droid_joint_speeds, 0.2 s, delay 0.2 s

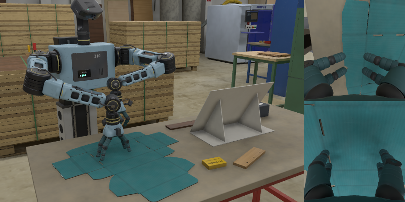R joints 85 26 -106 89 85 -71 -25, 475 -82 828, -1 0 -100, 1 100 0, 112, tips 19 -66 131, 19 66 131, -19 66 131, -19 -66 131. L joints 88 26 -110 130 65 -78 -72, 316 43 859, 18 0 -98, 98 -1 18, 34, tips 19 25 110, 19 -25 110, -19 -25 110, -19 25 110. Torso joints 692. Base. Camera 1470 -635 1388, -76 58 -28, 61 79 0

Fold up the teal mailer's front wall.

[-0.01, -0.01, 0.00, -0.01, 0.00, 0.00, 0.00, 0.00, 0.000, 0.000, 0.000, 0.000, 0.000, 0.000, 0.000, 0.000, 0.000, 0.000, 0.000, 0.000, 0.00, 0.00, 0.00, -0.01, 0.00, 0.00, -0.01, 0.70, 0.000, 0.000, 0.000, 0.000, 0.000, 0.000, 0.000, 0.000, 0.000, 0.000, 0.000, 0.000, 0.000, 0.000, 0.000, 0.00]
